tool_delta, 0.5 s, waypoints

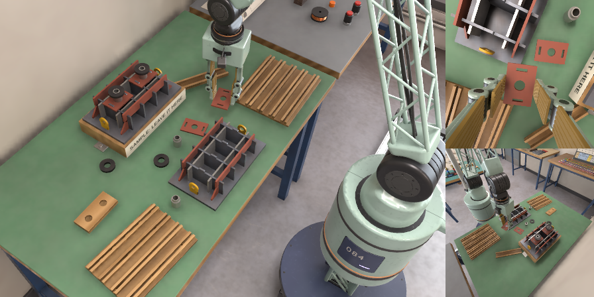R 37 1061 1016, -1 100 2, -95 -1 31, 53. Base. Camera 2001, 3 80 60, 100 -3 0

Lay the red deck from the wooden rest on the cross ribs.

R598449488501503525490 B500500500
